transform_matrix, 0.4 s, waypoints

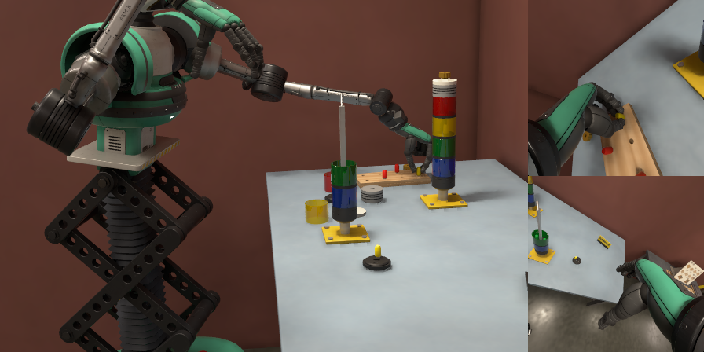R 379 -400 426, 0 0 -100, 100 0 0, 96, tips 15 -12 123, 21 106 124, 4 106 125, -13 107 122, -28 104 102. L 697 361 42, 0 0 -100, -93 -36 0, 8, tips 16 -33 124, 24 -55 125, 6 -56 125, -10 -40 66, -22 -39 59. Base. Camera 751 -1613 580, -24 93 -27, 97 23 -6
right matrix: -0.002 1.000 0.000 0.379 1.000 0.002 0.005 -0.400 0.005 0.000 -1.000 0.426; gripper: 0.096; thumb: 0.015 -0.012 0.123; index: 0.021 0.106 0.124; middle: 0.004 0.106 0.125; ring: -0.013 0.107 0.122; little: -0.028 0.104 0.102
left matrix: 0.362 -0.932 -0.003 0.697 -0.932 -0.362 0.000 0.361 -0.001 0.002 -1.000 0.042; gripper: 0.008; thumb: 0.016 -0.033 0.124; index: 0.024 -0.055 0.125; middle: 0.006 -0.056 0.125; ring: -0.010 -0.040 0.066; little: -0.022 -0.039 0.059
base: 0.000 0.000 0.000

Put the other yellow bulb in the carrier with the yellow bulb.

left matrix: 0.362 -0.932 -0.003 0.697 -0.932 -0.362 0.000 0.361 -0.001 0.002 -1.000 0.044; gripper: 0.000; thumb: 0.015 -0.041 0.122; index: 0.023 -0.052 0.124; middle: 0.006 -0.053 0.124; ring: -0.010 -0.041 0.064; little: -0.021 -0.039 0.057
